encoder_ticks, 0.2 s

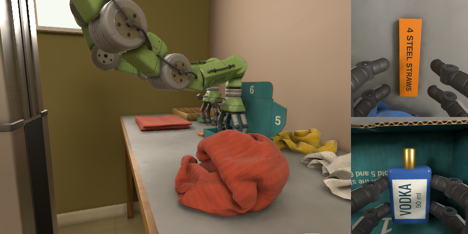R joints -23 34 12 56 134 128 62, 585 11 47, -1 -1 -100, -9 100 -1, 45, tips 19 -30 146, 18 31 146, -18 31 146, -18 -30 146. L joints 2 18 47 34 43 -123 -36, 609 218 64, 0 0 -100, -23 97 0, 48, tips 18 32 147, 18 -32 147, -18 -32 147, -18 32 147. Torso joints 769. Base. Camera 148 -660 241, 30 94 -16, 95 -30 0
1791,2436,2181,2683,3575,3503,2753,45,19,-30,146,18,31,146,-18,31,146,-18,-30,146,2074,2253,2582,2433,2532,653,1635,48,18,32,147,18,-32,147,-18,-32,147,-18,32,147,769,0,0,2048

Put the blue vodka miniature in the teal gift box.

1794,2441,2145,2672,3623,3427,2795,30,19,-20,144,18,16,143,-18,15,143,-18,-15,143,2074,2252,2582,2433,2533,653,1635,48,18,32,147,18,-32,147,-18,-32,147,-18,33,147,769,0,0,2048
